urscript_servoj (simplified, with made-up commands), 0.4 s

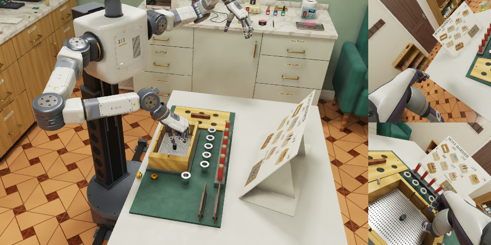R joints 75 56 -82 116 66 -53 24, 524 -149 967, 1 2 -100, 77 64 2, 15, tips 15 26 125, 15 68 126, 6 43 72, -10 41 64, -21 39 57. L joints -3 82 43 122 87 -96 26, 403 425 1193, 0 0 -100, -100 0 0, 96, tips 15 12 123, 21 -106 124, 4 -106 125, -13 -107 122, -28 -104 102. Torso joints 718. Base. Camera 1189 -981 1810, -50 64 -58, 78 62 2
right: servoj([1.3101, 0.9764, -1.4367, 2.0159, 1.1574, -0.9334, 0.4233])
right: rq_move(215)
right: set_thumb([0.015, 0.026, 0.125])
right: set_index([0.015, 0.068, 0.126])
right: set_middle([0.006, 0.043, 0.072])
right: set_ring([-0.010, 0.041, 0.064])
right: set_little([-0.021, 0.039, 0.057])
left: servoj([-0.0438, 1.4368, 0.7528, 2.1244, 1.5136, -1.6748, 0.4615])
left: rq_move(0)
left: set_thumb([0.015, 0.012, 0.123])
left: set_index([0.021, -0.106, 0.124])
left: set_middle([0.004, -0.106, 0.125])
left: set_ring([-0.013, -0.107, 0.122])
left: set_little([-0.028, -0.104, 0.102])
set_torso([0.718])
set_base([0.000, 0.000, 0.0000])

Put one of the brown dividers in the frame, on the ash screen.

right: servoj([1.3128, 0.9763, -1.4323, 1.9843, 1.1824, -0.9258, 0.3857])
right: rq_move(216)
right: set_thumb([0.015, 0.025, 0.125])
right: set_middle([0.006, 0.043, 0.074])
right: set_ring([-0.010, 0.040, 0.066])
right: set_little([-0.021, 0.039, 0.060])
